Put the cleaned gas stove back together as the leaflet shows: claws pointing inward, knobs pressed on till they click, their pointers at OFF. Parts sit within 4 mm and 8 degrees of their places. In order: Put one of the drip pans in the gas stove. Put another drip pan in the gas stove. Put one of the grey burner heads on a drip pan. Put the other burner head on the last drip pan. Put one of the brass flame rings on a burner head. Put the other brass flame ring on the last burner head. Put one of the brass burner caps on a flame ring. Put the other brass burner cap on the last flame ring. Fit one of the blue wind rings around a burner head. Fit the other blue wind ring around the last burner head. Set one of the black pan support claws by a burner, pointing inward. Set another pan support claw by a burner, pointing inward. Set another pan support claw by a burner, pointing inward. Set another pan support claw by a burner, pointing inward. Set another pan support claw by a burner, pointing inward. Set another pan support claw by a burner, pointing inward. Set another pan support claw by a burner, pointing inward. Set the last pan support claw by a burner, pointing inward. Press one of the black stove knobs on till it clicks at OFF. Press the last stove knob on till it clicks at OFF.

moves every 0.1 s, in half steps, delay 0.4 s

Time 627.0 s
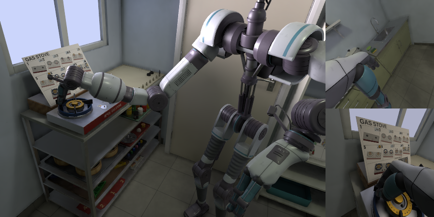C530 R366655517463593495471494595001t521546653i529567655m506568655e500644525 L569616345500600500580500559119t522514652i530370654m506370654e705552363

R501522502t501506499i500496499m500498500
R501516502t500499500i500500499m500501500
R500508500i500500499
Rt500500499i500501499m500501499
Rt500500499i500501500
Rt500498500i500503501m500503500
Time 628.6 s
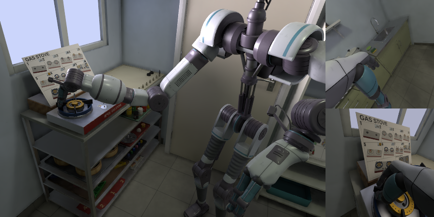C530 R366658518463593495471494595018t521539653i530577655m506576654e500644525 L569616345500600500580500559119t522514652i530370654m506370654e705552363

R537460557500514496500
R552476581502520495500e513518532
R561492592502524495500e519524540
R563502596502524495500
R563506596501524493500
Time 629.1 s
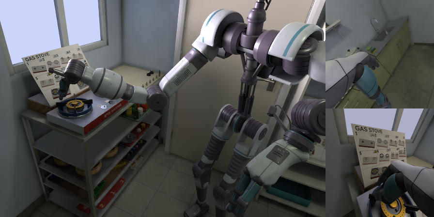C530 R369647522463593496474494596019t521538653i530578655m506577654e499643525 L569616345500600500580500559119t522514652i530370654m506370654e705552363

R564508595501526493500e528520501
R564508595501526493500e528518497
R564510593501526493500
R563512596502526492500
R561510597501524493500
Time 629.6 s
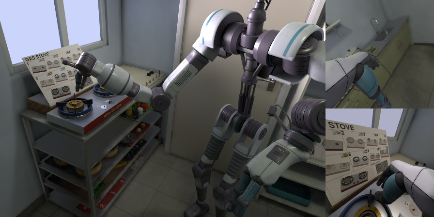C530 R385645547467594504495494600019t521538653i530578655m506577654e504649534 L569616345500600500580500559119t522514652i530370654m506370654e705552363

R562508598501524493500e517514516
R564508597501526493500e516512500
R564510593501526493500
R564508593501526493500
R564508597499526494500e509506513
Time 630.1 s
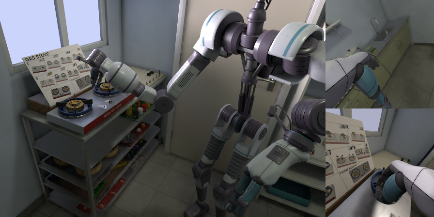C530 R402647572474596510516494598019t521538653i530578655m506578654e511654537 L569616345500600500580500559119t522514652i530370654m506370654e705552363

R562508598500524496500e502500492
R563508596499524494500e496494475
R562508594499526494500e487490471
R562508594499526494500e481486476
R563510596501526493500e475482479
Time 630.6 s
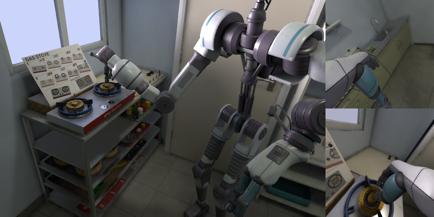C530 R419649598481597514538495592019t521538653i530578655m506578654e515657540 L569616345500600500580500559119t522514652i530370654m506370654e705552363

R564508597499524494500e479486502
R564508597499524494500e474484511
R565510599500526496500e471482518
R563508596498526496500e462474514
R561508597499524494500e446460504
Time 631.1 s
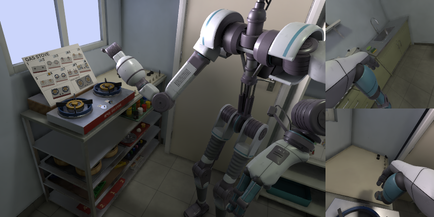C530 R436651623489598515558494582020t521538653i530578655m506578654e511654534 L569616345500600500580500559119t522514652i530370654m506370654e705552363

R560508595497524495500e443456512
R562508594497524495500e457466539
R564508597498524496500e458464548
R565508599498524496500e461466559
R563508596498524496500
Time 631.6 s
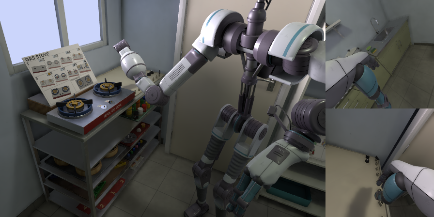C530 R453653649496599514574494567020t521538653i530578655m506578654e501647538 L569616345500600500580500559119t522514652i530370654m506370654e705552363

R561508597497524495500
R561508597496524497500
R562506598496524497500
R564508597496524497500
R564508597496524497500
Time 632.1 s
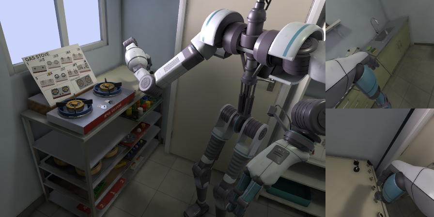C530 R470655674502599511587493549020t521538653i530578655m506578654e491638552 L569616345500600500580500559119t522514652i530370654m506370654e705552363

R564508597496524500500
R563512596496524500500
R561518592497524499500
R552528579497520499500
R540532562497516499500
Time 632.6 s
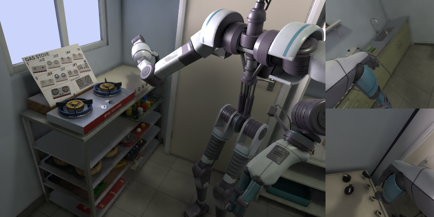C530 R487657700506600505595493529020t521538653i530578655m506578654e490631578 L569616345500600500580500559119t522514652i530370654m506370654e705552363

R524532537
R511526517
R502518504503502501500
R501508502
R501502502500500500500
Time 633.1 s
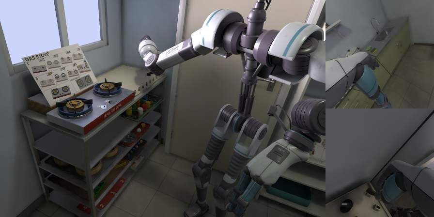C530 R501664721507600500599493511020t521538653i530578655m506578654e495622604 L569616345500600500580500559119t522514652i530370654m506370654e705552363

R501502502
hold
hold
hold
hold
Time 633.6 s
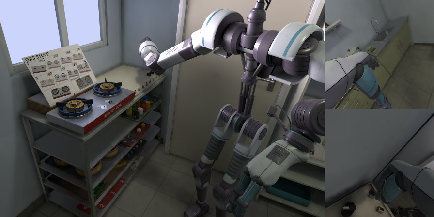C530 R501667722507600500599493510020t521538653i530578655m506578654e496622606 L569616345500600500580500559119t522514652i530370654m506370654e705552363

Re486488494
Re473476492
Re468468490
Re470468491
Re471466493
Re474466494
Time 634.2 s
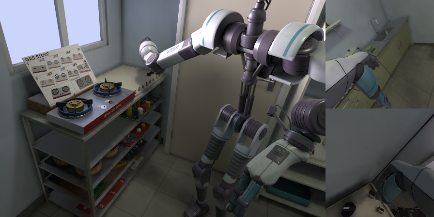C530 R501667722507600500599493510020t521538653i530578655m506578654e495621606 L569616345500600500580500559119t522514652i530370654m506370654e705552363

hold
hold
hold
hold
R500514500
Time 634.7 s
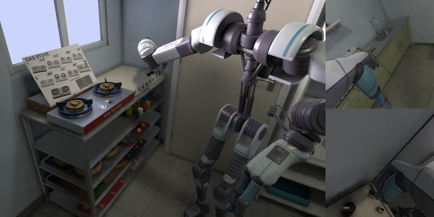C530 R501667722507600500599493510020t521538653i530578655m506578654e487612605 L569616345500600500580500559119t522514652i530370654m506370654e705552363

R499528498502500499500
R499534498
R500532500t500502500i500498500m500498500
R500526500t500505500i500494500m500495500
R500522500t500505500
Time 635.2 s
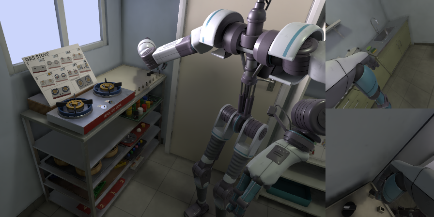C530 R501669722507600500599493510020t521538653i530578655m506578654e487612604 L569616345500600500580500559119t522514652i530370654m506370654e705552363

R500512500t500505500i500494500m500495500
Rt500504500i500494500m500495500
R500500500t500504500i500494500m500495500
Rt500505500i500494500m500495500
Rt500504499i500496499m500499500
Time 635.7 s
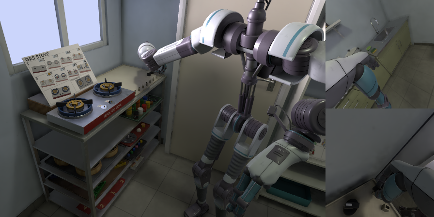C530 R501676722507600501599493510010t521542653i530573655m506573655e489614605 L569616345500600500580500559119t522514652i530370654m506370654e705552363

Rt501512496i500492496m500497498
Rt502519492i499487494m500495496
Rt503521492i499486494m500493496
Rt503521492i499485494
hold
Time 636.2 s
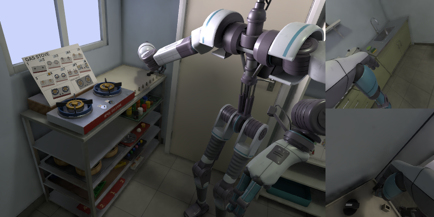C530 R501676722507600501599493510003t521544654i530568656m506569655e489614605 L569616345500600500580500559119t522514652i530370654m506370654e705552363

R500498500
R500490500
R500478500e490488498
R500466500e487484498
R498456496e487486493
R489450483499496498500e481492476
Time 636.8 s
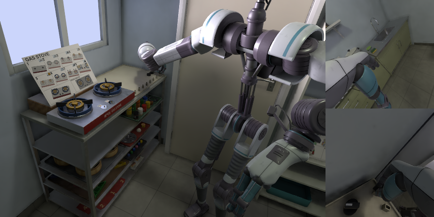C530 R501677722507600501599493510001t521546653i529567655m505568654e489614605 L569616345500600500580500559119t522514652i530370654m506370654e705552363

R475448466499488498500
R454456440500478500500
R439464419500470500500
R430474408500464500500
R430480408500464500500
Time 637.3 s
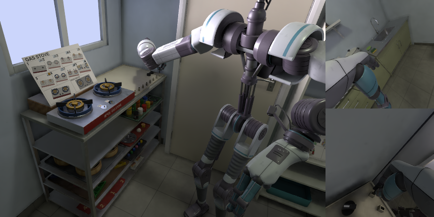C530 R500667721508600501599492511001t521546653i529567655m505568654e486612602 L569616345500600500580500559119t522514652i530370654m506370654e705552363

R431484410500464500500e481516383
R431484410499466498500e485512388
R430486408499466498500e491512391
R431486410500464500500e498512394
R430484408500464500500
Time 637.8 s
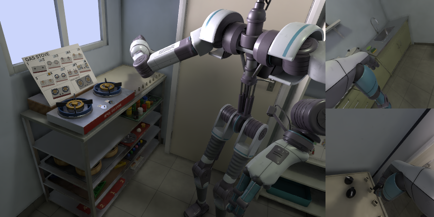C530 R485658700506600503592493538001t521546653i529567655m505568654e478617575 L569616345501600500580500559119t522514652i530370654m506370654e705552363

R429484411500464500500
R431486410500466500500
R431484410498466501500
R430486408497464499500
R429486411500464500500
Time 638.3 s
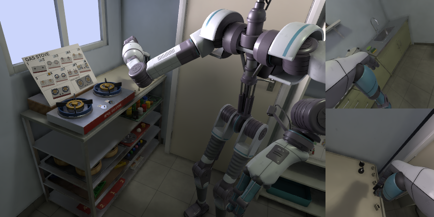C530 R466654676506600505575492565001t521546653i529567655m505568654e476620546 L569616345500600500580500559119t522514652i530370654m506370654e705552363

R431486410500466500500e516494419
R430484408500466500500e516488423
R428484409498464501500
R431484410498464501500
R432484412500464500500
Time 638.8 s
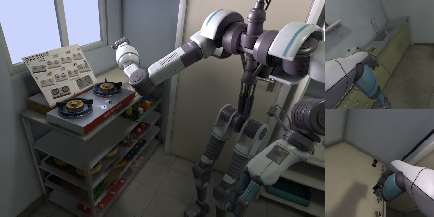C530 R448650652504600507550492586001t521546653i529567655m505568654e480621523 L569616345500600500580500559119t522514652i530370654m506370654e705552363

R431484410500464500500
R431484410500464500500
R430484408498466501500
R431486410498466501500
R429488411498464501500e522504470
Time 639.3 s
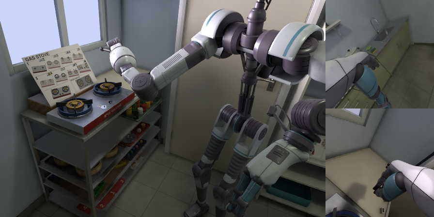C530 R429646628502600507519492598001t521546653i529567655m505568654e485619504 L569616345500600500580500559119t522514652i530370654m506370654e705552363

R429492411500464500500e532540496
R430500413501466502500t502520493e538566525
R440520423498470501500e537564530
R453530439496474502500e526538515
R471534463498484501500e519526510
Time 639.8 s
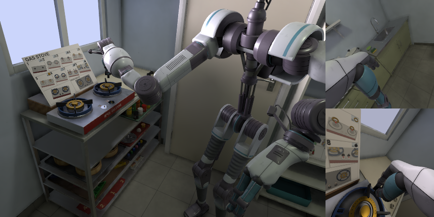C530 R410642604500600507487493599001t521546653i529567655m505568654e491618492 L569616345500600500580500559119t522514652i530370654m506370654e705552363

R486528483e515524515
R498520496498498501500e513524520
R500508500e508520519
R501504502e504512512
hold
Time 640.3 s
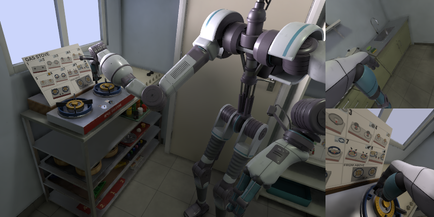C530 R396647586498600508463492593001t521546653i529567655m505568654e498630497 L569616345500600500580500559119t522514652i530370654m506370654e705552363

hold
hold
hold
hold
R497510504500502500500
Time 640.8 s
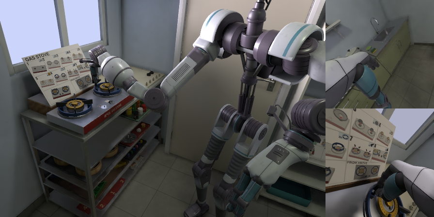C530 R396650585498600507462493592001t521546653i529567655m505568654e500634500 L569616345500600500580500559119t522514652i530370654m506370654e705552363

R496520505500504500500
R496522502
R499518498
R502514499
R502510499
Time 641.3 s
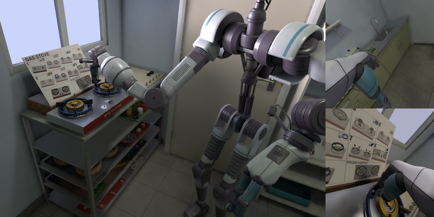C530 R396651585498600507463493593001t521546653i529567655m505568654e500634501 L569616345500600500580500559119t522514652i530370654m506370654e705552363

R500504500
hold
hold
R498510501
R499518503
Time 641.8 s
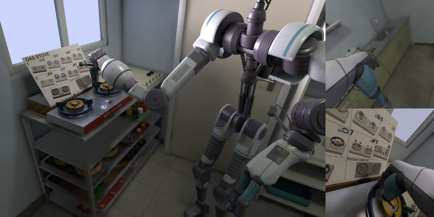C530 R395655585498600507464493593001t521546653i529567655m505568654e501636501 L569616345500600500580500559119t522514652i530370654m506370654e705552363

R499520503
R499514503
R499508503
Rt501516495i500489496m501495498
Rt500505499i500496499m500498500
R499500498t500499500i500501500m500501500
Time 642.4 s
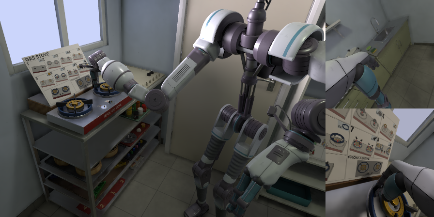C530 R395658586498600507464493593001t521546653i529567655m505568654e502637502 L569616345500600500580500559119t522514652i530370654m506370654e705552363

hold
Rm500501499
Rt500500499i500501500m500501500
Rt500497500i500503500m500503500
Rt500494500i500509499m500506500
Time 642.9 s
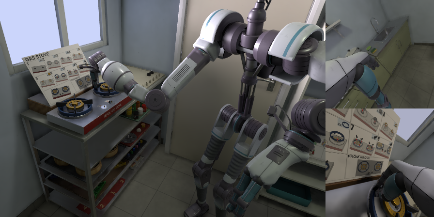C530 R395659586498600507464493593003t521545653i530568655m505569655e502637502 L569616345500600500580500559119t522514652i530370654m506370654e705552363

Rt501494500m500506500
Rt501497500i500505500
Rt501500500
R500492500
R500482500t500501500
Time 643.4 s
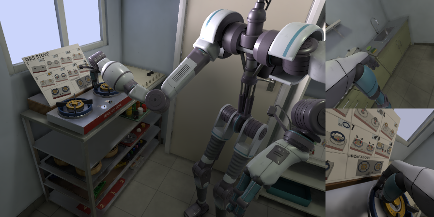C530 R395659586498600507464493593011t521541653i530572655m505573654e502637502 L569616345500600500580500559119t522514652i530370654m506370654e705552363

R500468500
R501460502i500499500
R511456517t500502500i500498500m500499500
R523460538500498500500t500500501i500499500
R539474563500496500500m501500500
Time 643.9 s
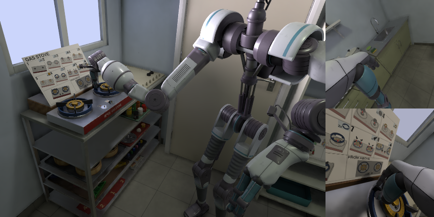C530 R395657586498600507464493593018t522539653i530577655m505577654e502637502 L569616345500600500580500559119t522514652i530370654m506370654e705552363

R550490584497494499500
R558504596497492499500t500501499
R558508596497490499500t500501499
R558512596499490498500
R558510596500492500500
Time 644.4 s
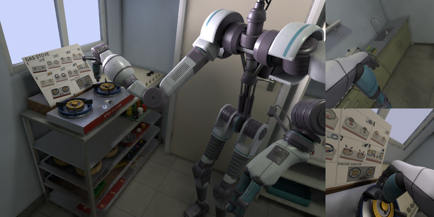C530 R399647593498600507462493592016t521539654i530576655m506576654e499635504 L569616345500600500580500559119t522514652i530370654m506370654e705552363

R558512596500492500500m499500500
R558510596498492501500
R558510596497490499500
R558510596499490498500
R558512596499492498500
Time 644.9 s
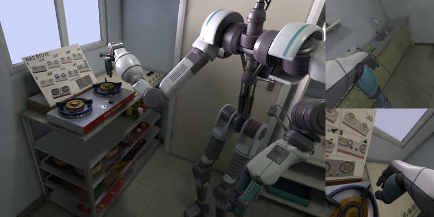C530 R415650618498600505455495589016t522540653i530576655m506576654e500642517 L569616345500600500580500559119t522514652i530370654m506370654e705552363

R558512596500492500500
R558510596500492500500
R558510596497492499500
R558510596497492499500
R558512596500490500500
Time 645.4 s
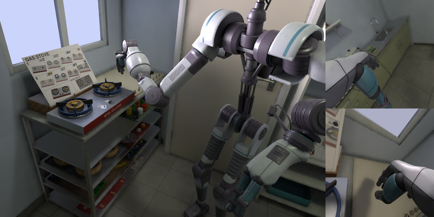C530 R430652643498600503448496585016t522540653i530576655m505576654e502647535 L569616345500600500580500559119t522514652i530370654m506370654e705552363

R557512594500490500500
R558510596499492498500
R558510596499492498500
R558510596500492500500
R558512596500492500500
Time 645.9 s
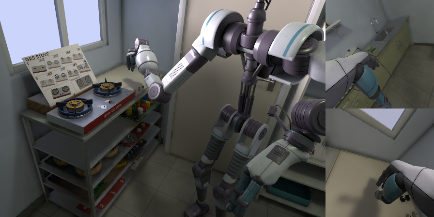C530 R446655669499600502441498580016t522540653i530576655m505576654e505650556 L569616345500600500580500559119t522514652i530370654m506370654e705552363

R557512597500492500500e518486581
R556514595500490500500
R556516592500490500500
R551522582500492500500
R540528567500496500500
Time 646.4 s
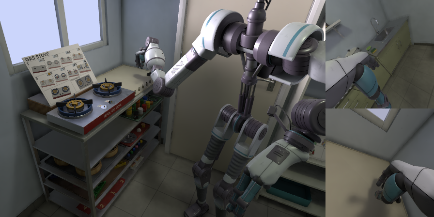C530 R461658694500600501434499575016t522540653i530576655m505576654e511650579 L569616345500600500580500559119t522514652i530370654m506370654e705552363

R525530543500498500500
R513526520
R506516506502500499500
R500508500
R500504500
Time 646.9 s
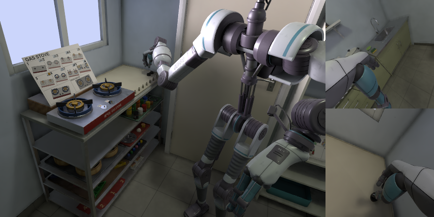C530 R474664717500600500429500570016t522540653i530576655m505576654e518645598 L569616345500600500580500559119t522514652i530370654m506370654e705552363

hold
hold
hold
hold
R497514499
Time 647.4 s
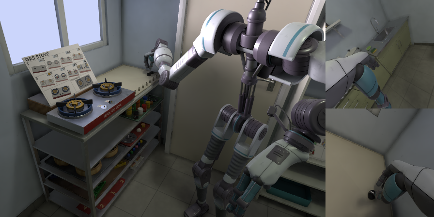C530 R476668720500600500428500570016t522540653i530576655m505576654e519646600 L569616345500600500580500559119t522514652i530370654m506370654e705552363

R497528499500498500500
R497542499e503506489
R497546499e502506487
R497540499
R500528500t500501500i500498500m500499500
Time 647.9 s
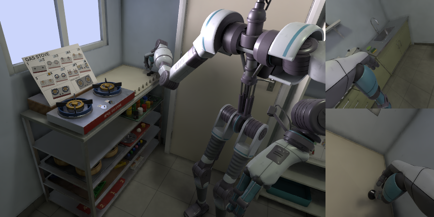C530 R476670720500600500428500570016t522540653i530576655m505576654e520646600 L569616345500600500580500559119t522514652i530370654m506370654e705552363

R500518500t500504500i500495500m500495500
R502514499i500495500
R500508500t500504500i500495500m500495500
Rt500499500i500499500m501500500
Rt501510497i500493497m501498499
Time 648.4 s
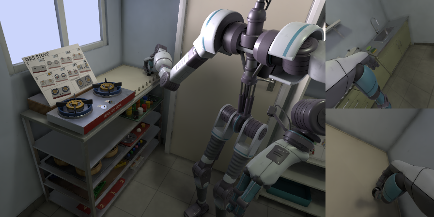C530 R476679720500600500428500569014t522540653i530575655m505576654e521647598 L569616345500600500580500559119t522514652i530370654m506370654e705552363

Rt502521493i500487495m501495497
Rt503528489i499483493m500492496
Rt503526490m500492496
Rt503526490i499483493m500491496
Ri500482493
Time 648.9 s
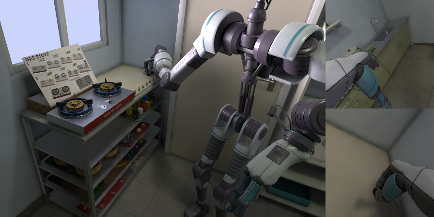C530 R476680720500600500428500569008t522543653i530571654m506572654e521648597 L569616345500600500580500559119t522514652i530370654m506370654e705552363

hold
R500500500
R500496500
R500482496
R497464486502502499500
R489450463500510500500
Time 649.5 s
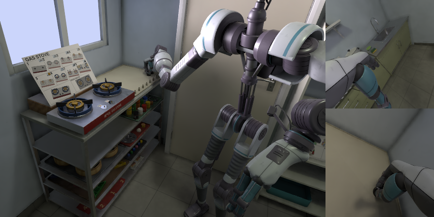C530 R476680720500600500428500569006t521544653i529570654m506571654e521648597 L569616345500600500580500559119t522514652i530370654m506370654e705552363

R482444437500516500500
R474448414500520500500e460510422
R471456400499520498500e459512406
R467466393499522498500
R469474392499522498500
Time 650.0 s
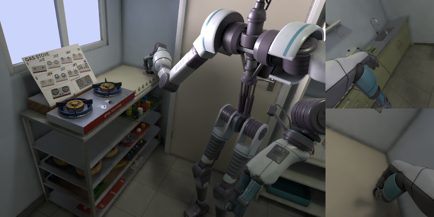C530 R474672715500600500431500573006t521544653i529570654m506571654e519648594 L569616346500600500580500559119t522514652i530370654m506370654e705552363

R468478390497522499500
R468478390497522499500
R468478390499524498500
R467480388499522498500
R467480388499522498500
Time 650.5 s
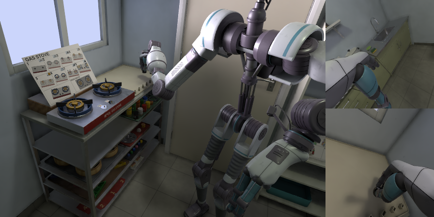C530 R467662688500600501446499584006t521544653i529570654m506571654e510652570 L569616345500600500580500559119t522514652i530370654m506370654e705552363

R465480389499522498500
R466480391500522500500
R468480390500522500500
R467480388499522498500
R465478389499522498500
